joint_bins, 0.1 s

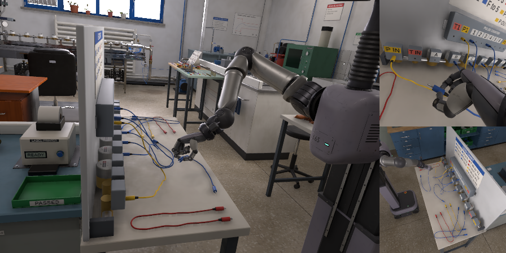R joints 131 51 23 127 29 47 -26, 502 -169 960, 32 41 -86, 78 -62 0, 2, tips 15 28 90, 16 47 92, 5 38 53, -8 36 47. Torso joints 818. Base. Camera 716 590 1352, -28 -91 -32, -96 26 10

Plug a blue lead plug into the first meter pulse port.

128 121 135 120 144 137 129 0 128 128 128 128 128 128 128 128 128 128 128 128 129 128 128 128
